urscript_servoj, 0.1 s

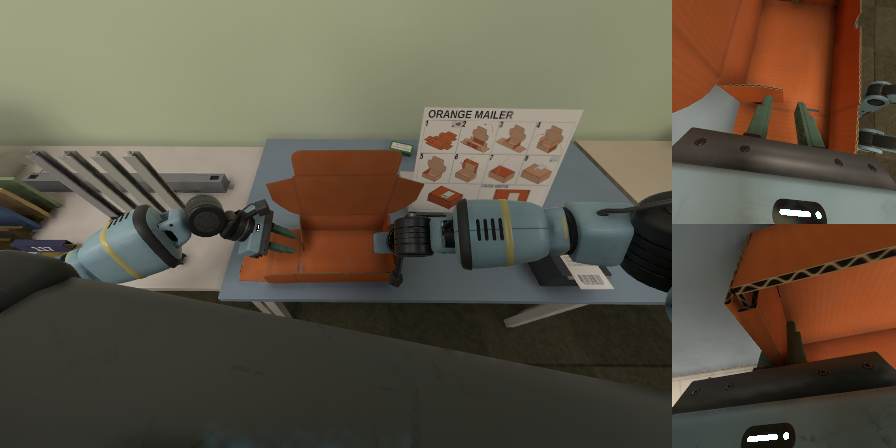R joints 106 24 -116 105 47 -60 -92, 498 -74 787, 41 8 -91, -20 98 0, 9. L joints 47 57 -44 116 79 -51 -47, 438 182 830, 23 -66 -72, -97 -16 -17, 31. Torso joints 437. Base. Head 10 55. Camera 168 13 1337, 57 10 -82, 18 -98 0
servoj([1.8488, 0.4121, -2.0319, 1.8265, 0.8237, -1.0481, -1.6070]) # right
rq_move(234) # right
servoj([0.8212, 0.9899, -0.7745, 2.0193, 1.3730, -0.8879, -0.8282]) # left
rq_move(183) # left
set_torso([0.437])
set_base([0.000, 0.000, 0.0000])
set_head([0.1798, 0.9589])

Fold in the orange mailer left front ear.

servoj([1.8453, 0.4135, -2.0347, 1.8304, 0.8082, -1.0493, -1.5988]) # right
rq_move(255) # right
servoj([0.8003, 1.1261, -0.7242, 2.1321, 1.5122, -0.9445, -0.7710]) # left
rq_move(255) # left
set_base([0.000, 0.000, 0.0003])
